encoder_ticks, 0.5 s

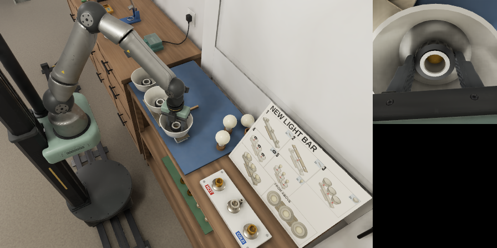R joints -1 31 -42 110 28 49 85, 444 -252 61, 0 0 -100, 63 -77 0, 53. Torso joints 474. Base. Camera 147 -887 953, 30 55 -78, 88 -47 1
2031,2406,1565,3299,2365,2608,3017,53,474,0,0,2048

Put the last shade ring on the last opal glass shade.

1988,2430,1503,3300,2415,2623,3234,64,474,0,0,2048
